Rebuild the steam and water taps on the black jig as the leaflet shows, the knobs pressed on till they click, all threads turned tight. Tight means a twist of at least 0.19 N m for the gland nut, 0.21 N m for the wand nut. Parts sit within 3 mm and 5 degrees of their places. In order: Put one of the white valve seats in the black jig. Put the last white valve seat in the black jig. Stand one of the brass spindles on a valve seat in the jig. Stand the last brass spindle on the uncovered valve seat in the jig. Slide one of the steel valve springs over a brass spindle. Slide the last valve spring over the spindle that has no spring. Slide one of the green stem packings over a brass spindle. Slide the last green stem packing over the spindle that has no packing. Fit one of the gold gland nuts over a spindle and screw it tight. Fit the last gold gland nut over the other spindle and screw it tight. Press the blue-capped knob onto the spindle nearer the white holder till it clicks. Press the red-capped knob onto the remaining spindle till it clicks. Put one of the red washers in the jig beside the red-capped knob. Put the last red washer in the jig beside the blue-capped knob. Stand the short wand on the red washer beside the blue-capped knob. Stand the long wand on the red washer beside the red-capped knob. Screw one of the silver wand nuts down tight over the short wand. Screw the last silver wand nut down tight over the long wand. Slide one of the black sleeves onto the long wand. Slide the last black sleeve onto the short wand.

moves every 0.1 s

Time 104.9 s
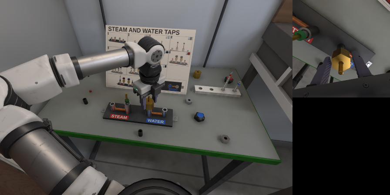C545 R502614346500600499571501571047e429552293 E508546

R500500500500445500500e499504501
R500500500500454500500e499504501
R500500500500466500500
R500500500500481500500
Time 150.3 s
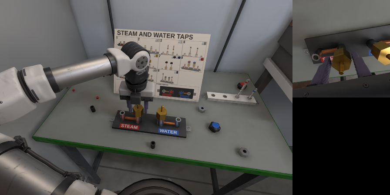C545 R492613337500600499600500502047e422552279 E508546

R500500500500443500500e500498499
R500500500500443500500e500499499
R500500500500444500500e499504501
R500500500500444500500e499502500
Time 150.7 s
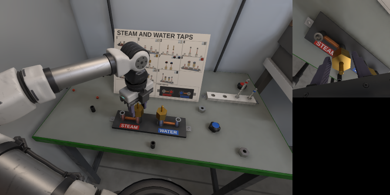C545 R492613337500600499566500575047e422552279 E508546

R500500500500445500500e501496499
R500500500500454500500e500502501
R500500500500466500500e499504501
R500500500500481500500
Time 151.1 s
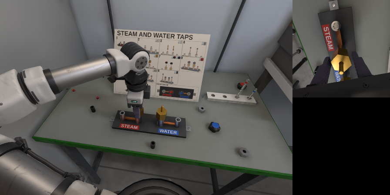C545 R492613337500600500504500600047e422553279 E508546

R500500500
hold
R500500500500500500482
hold
hold
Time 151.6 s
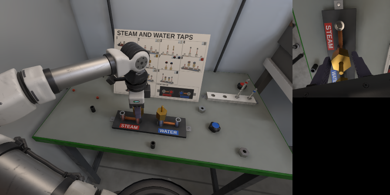C545 R492613337500600500498500600047e422552279 E508546

hold
hold
hold
R500500500500504500500
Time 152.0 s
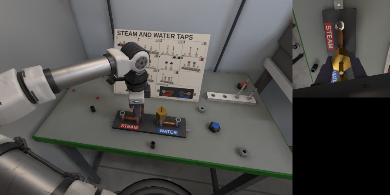C545 R492613337500600500499500600036e422552279 E508546

R500501500500523500490
R500501500500543500500
R500501500500552500500e496522507
R500501500500554500500
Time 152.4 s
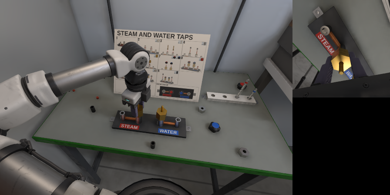C545 R492613337500600499556500583036e421558280 E508546

R500501500500555500500
R500501500500555500500
R500501500500555500500
R500501500500555500500e499520506
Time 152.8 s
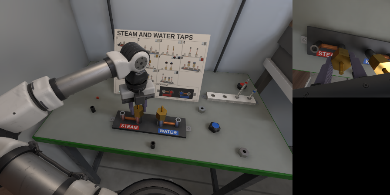C545 R492614337500600499599500516036e420566283 E508546

R500501500500555500500e499509502
R500501500500555500500e499500499
R500501500500555500500
R500501500500555500500e499503500
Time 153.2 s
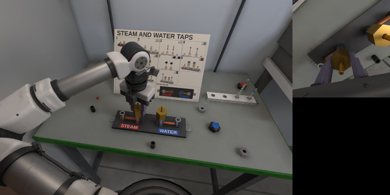C545 R492613337500600499580500440036e420568284 E508546

R500501500501554500500e500497498
R499501500501554500500
R499501500500555500500e499501499
R499501500500555500500e500498499
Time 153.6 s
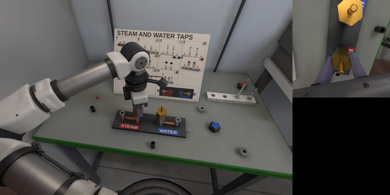C545 R492614337500600499512499401036e420569283 E508546

R500501500500555500500
R500501500500555500500e499497498
R499501500500555500500
R499501500500554500500e499505500
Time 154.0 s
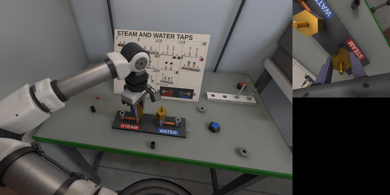C545 R492614337500600499437499422036e420568284 E508546

R499501500500554500500e500499499
R500501500500555500500e500497499
R500501500500555500500
R500501500500555500500e500498499
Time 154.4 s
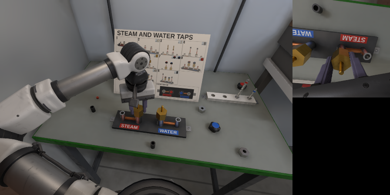C545 R492614337500600499400500492036e420569284 E508546

R500501500500555500500e500497499
R500501500500551500500
R500501500500532500500
R500501500500512500500
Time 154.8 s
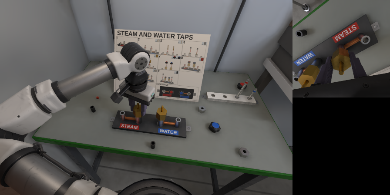C545 R492614337500600500412500548036e420570284 E508546

hold
hold
R500500500500500500511
hold
hold
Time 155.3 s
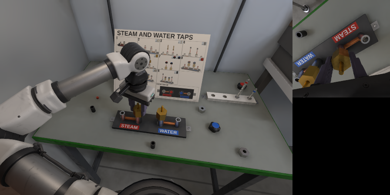C545 R492614337500600500413500549045e420570284 E508546

hold
R500500500500496500500
R500500500500477500500
R500500500500456500500
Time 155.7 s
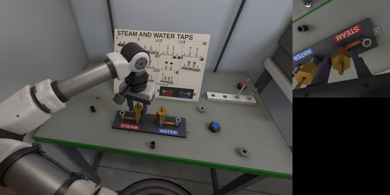C545 R492614337500600499404500528047e420569284 E508546

R500500500500445500500
R500500500500443500500
R500500500500443500500e502478493
R500500500501444500500
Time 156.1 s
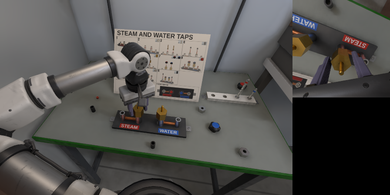C545 R492614337499600500415499447047e421561281 E508546

R500500500501444500500
R500500500500443499500
R500500500500443499500
R500500500500444500500e502491498
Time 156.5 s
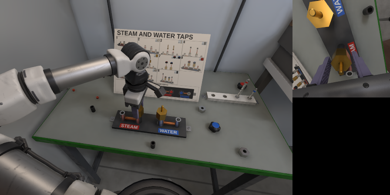C545 R492613337500600500482500402047e422552279 E508546

R500500500500444500500e501496499
R500500500500443499500e498505500
R500500500500443500500e499501500
R500500500500444500500e500500501
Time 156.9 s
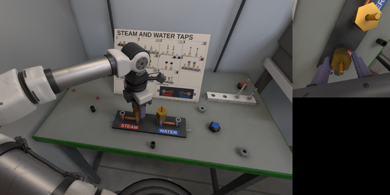C545 R492614337500600499561500420047e422552279 E508546

R500500500500444500500e500499500
R500500500500443500500e500497498
R500500500500443500500e500500500
R500500500500443500500e500500500
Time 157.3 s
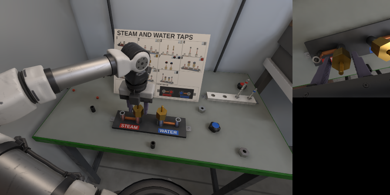C545 R492614337500600499600500491047e422552279 E508546

R500500500500443500500e499502500
R500500500500443500500e500497498
R500500500500444500500e499502500
R500500500500444500500e500499499
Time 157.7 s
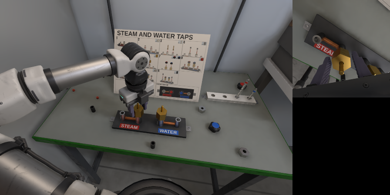C545 R492614337500600499573500568047e422552279 E508546

R500500500500443500500e499504501
R500500500500445500500e500499500
R500500500500454500500
R500500500500466500500
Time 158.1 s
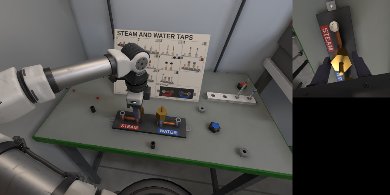C545 R492614337500600500509500600047e423551278 E508546

R500500500500481500500
R500500500
hold
R500500500500500500482
hold
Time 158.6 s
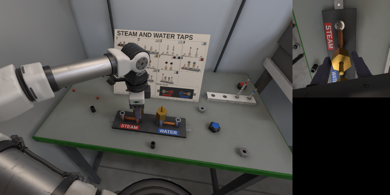C545 R492614337500600500498500600047e423548278 E508546

hold
hold
hold
hold
R500500500500504500500
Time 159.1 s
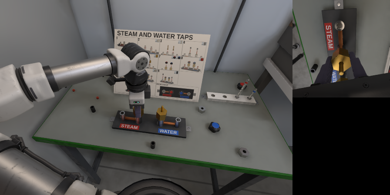C545 R492614337500600500498500600036e423548278 E508546

R500500500500523500490
R500500500500543500500e495520505
R500500500500553500500
R500500500500554500500
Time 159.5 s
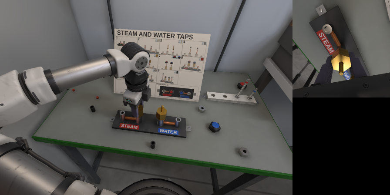C545 R492613337500600499548500588036e422554279 E508546

R500500500500554500500
R500500500500555500500
R500500500500555500500
R500500500500555500500e497522506
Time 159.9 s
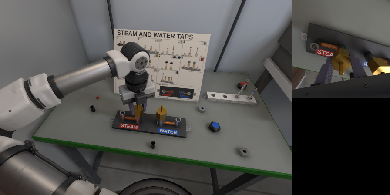C545 R492614337500600499597500526036e420562282 E508546

R500500500500555500500
R500500500500554500500
R500500500500554500500e500500500
R500500500500555500500
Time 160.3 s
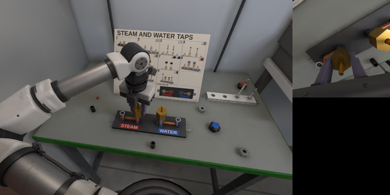C545 R492614337500600499586500449036e420568283 E508546

R500500500500555500500e499506501
R500500500500555500500e499497498
R500500500500555500500e500496499
R499500500500555500500
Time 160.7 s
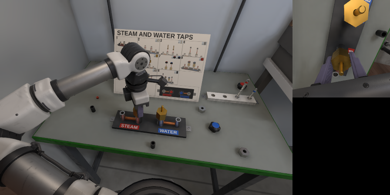C545 R492614337500600499522499402036e420568284 E508546

R500500500500555500500e499497498
R500500500500554500500
R500500500500554500500e499506501
R500500500500555500500e499498498
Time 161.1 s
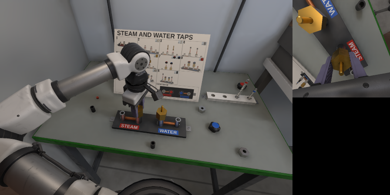C545 R492614337500600499445499416036e420570284 E508546

R500500500500555500500e500494498
R500500500500555500500
R500500500500555500500e499500499
R500500500500555500500e499497498
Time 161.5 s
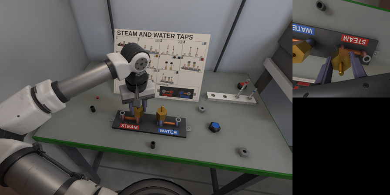C546 R492614337500600500402500482036e420569283 E508546

R500500500500555500500
R500500500500551500500
R500500500500532500500
R500500500500512500500
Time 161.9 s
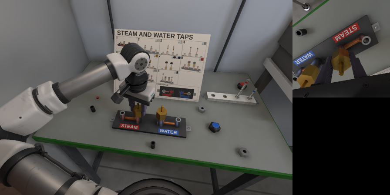C545 R492614337500600500412500547036e420572284 E508546

hold
hold
R500500500500500500511
hold
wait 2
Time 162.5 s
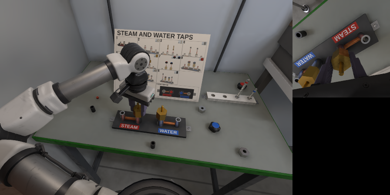C545 R492614337500600500413500549039e420572284 E508546

hold
hold
R500500500500496500500
R500500500500477500500
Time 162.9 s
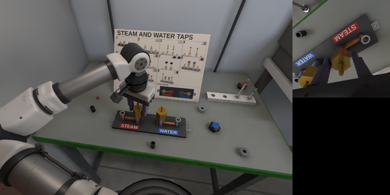C545 R492614337500600500412500547047e420572284 E508546

R500500500500456500500
R500500500500446500500
R500500500500444500500
R500500500500443500500
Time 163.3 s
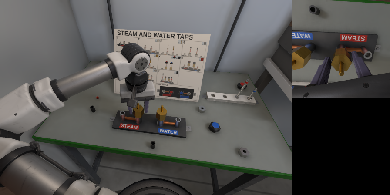C545 R492614337500600500403500477047e420566283 E508546

R500500500500443500500
R500500500500443500500e502478493
R500499500501444499500
R500500500501444500500
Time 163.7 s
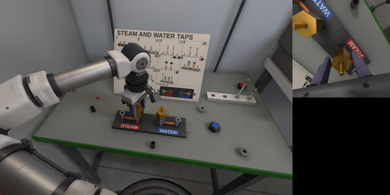C545 R492614337500600500452500413047e421557280 E508546

R500500500500444500500
R500500500500444499500e503489497
R500500500500443499500e500497498
R500500500500443500500e499503501
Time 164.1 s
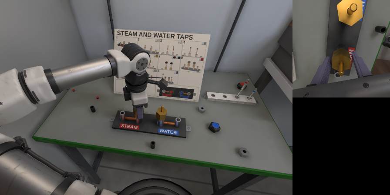C545 R492614337500600500532500405047e422552279 E508546

R500500500500445500500e500502501
R500500500500454500500
R499500500500466500500
R500500500500481500500
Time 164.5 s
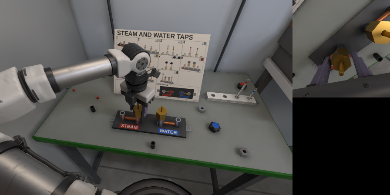C545 R492614337500600499584500446047e423550278 E508546

hold
R500500500
R500500500500501500482
hold
R500500500
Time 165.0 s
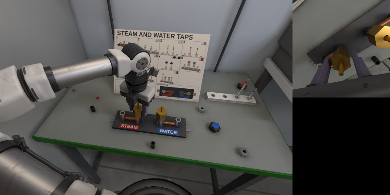C545 R492614337500600499587500451047e423549278 E508546

hold
hold
hold
R500500500500503500500
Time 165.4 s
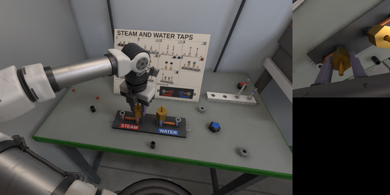C545 R492614337500600499587500451036e423550278 E508546

R500500500500520500500
R500500500500539500490
R500500500500548500500
R500500500500550500500
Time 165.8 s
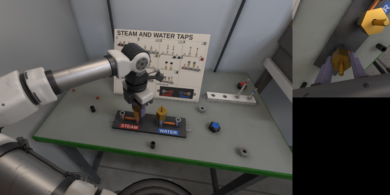C545 R492614337500600499555500417036e422555280 E508546

R500500500500550500500
R500500500500550500500
R499500500500550500500
R499500500500550500500
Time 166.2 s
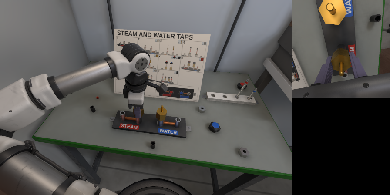C545 R492614337500600500485500401036e420563282 E508546

R499500500500550500500
R500500500500549500500
R500500500500544500500
R500500500500537500500
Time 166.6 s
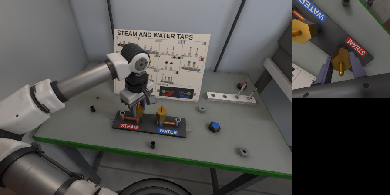C545 R492614337500600500424500435036e420569283 E508546

R500500500500532500500e499497498
R499500500500528500500e500489496
R499500500500524500500
R500500500500521500500
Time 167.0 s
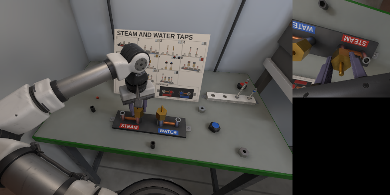C545 R492614337500600500404500471036e420568283 E508546

R500500500500519500500
R500500500500515500500
R500500500500509500500
hold
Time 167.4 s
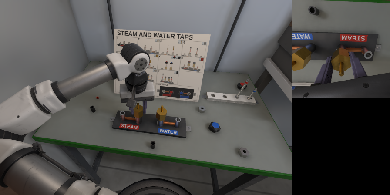C545 R492614337500600500400500490036e420570284 E508546

hold
R500500500500500500500
R500500500500499500511
hold
R500500500500499500500
hold
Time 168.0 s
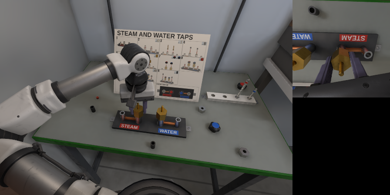C545 R492614337500600500401500490045e420570284 E508546

hold
hold
R500498500
R500488500
R500476500e503477497
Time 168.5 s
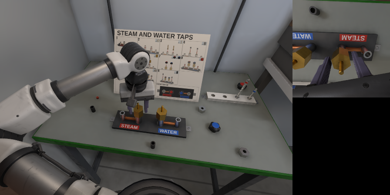C545 R492612337500600500401500489047e420569284 E508546

R501463500e505463494
R506456499500498500507e508463497
R523464497500492500500
R540479496500486500500
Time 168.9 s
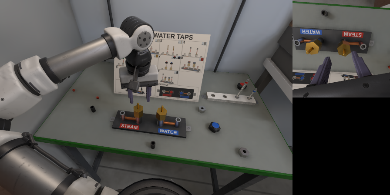C545 R496596336500600500401500484047e424554284 E508546

R550493495500481500500
R553501495500479500500e527484533
R553506494500479499500e530496539
R553510495500480499500e531506543
